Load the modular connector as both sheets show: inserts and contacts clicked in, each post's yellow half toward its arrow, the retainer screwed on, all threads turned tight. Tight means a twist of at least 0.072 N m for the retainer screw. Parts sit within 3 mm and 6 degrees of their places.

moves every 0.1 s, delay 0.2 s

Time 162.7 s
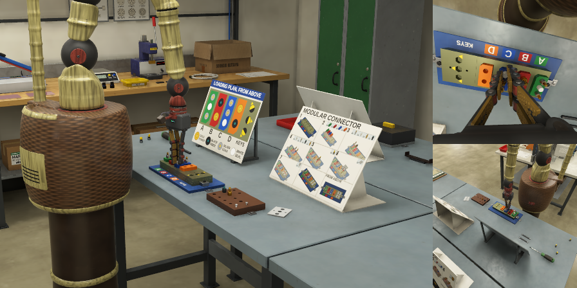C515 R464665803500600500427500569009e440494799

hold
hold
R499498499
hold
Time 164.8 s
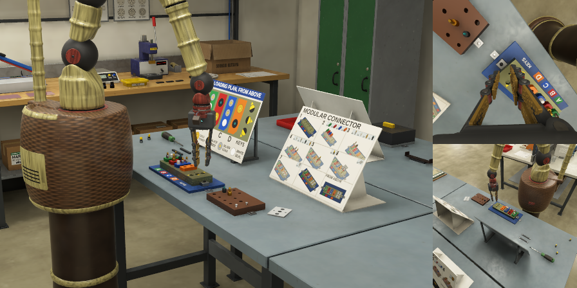C515 R489657769500600501401500511024e445493776

R532507454499481499500
R530507457499483499500
R526506462499486499500
R518504473499490499500
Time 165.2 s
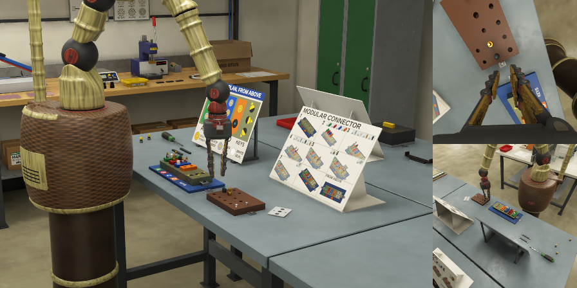C515 R503661750500600501402500482024e452501765

R511502483499494499500
R504500492
hold
hold
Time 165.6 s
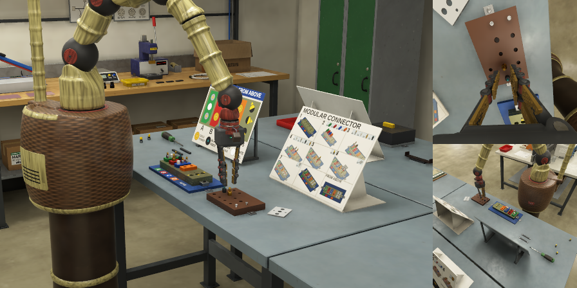C515 R512663738500600501406500467024e456507758

hold
R499503500
R499507500
R499513500
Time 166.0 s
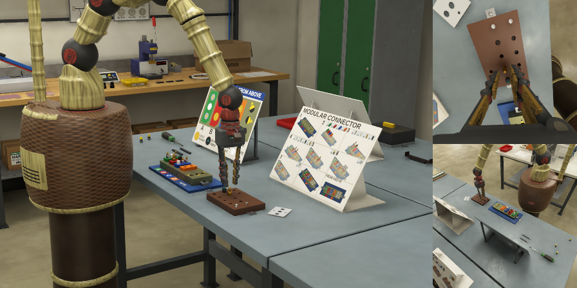C515 R512663737501600500406501466024e456507758

R499516500500500500500
R498516500
R499510500
R499504500
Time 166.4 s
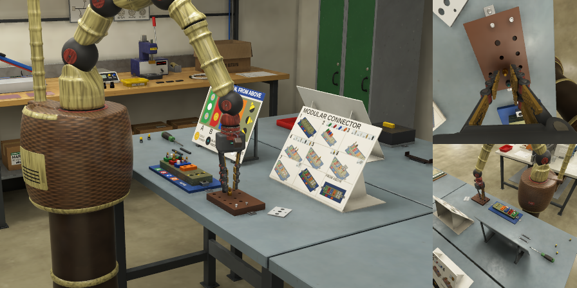C515 R512669737500600500406500466024e458511757

hold
hold
R498498500500500500482
hold
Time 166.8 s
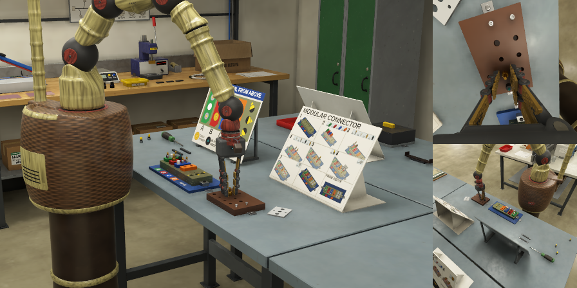C515 R512672737500600500406500466024e459514757

R499498500
hold
hold
hold
hold
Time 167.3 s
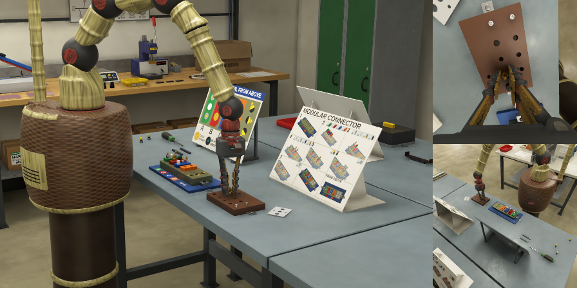C515 R512672737500600500406500466014e459514757

hold
hold
hold
R499494500
